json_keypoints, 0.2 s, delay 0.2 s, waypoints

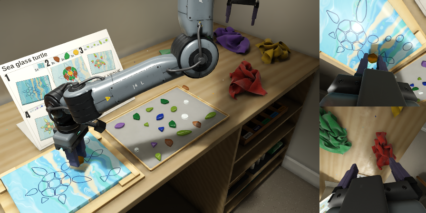R 130 -320 255, 0 0 -100, -94 -34 0, 94. L 223 514 73, 0 0 -100, 34 -94 0, 28. Base. Camera -329 829 708, 49 -63 -61, -79 -61 -1
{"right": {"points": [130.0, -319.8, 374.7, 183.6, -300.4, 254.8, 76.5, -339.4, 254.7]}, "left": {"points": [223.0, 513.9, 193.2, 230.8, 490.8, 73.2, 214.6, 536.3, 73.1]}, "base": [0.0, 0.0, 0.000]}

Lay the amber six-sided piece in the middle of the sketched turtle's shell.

{"right": {"points": [130.1, -319.4, 374.4, 183.7, -300.0, 254.4, 76.6, -339.0, 254.4]}, "left": {"points": [237.2, 588.2, 185.7, 243.9, 572.5, 65.7, 229.9, 604.3, 65.7]}, "base": [0.1, -0.1, 0.000]}
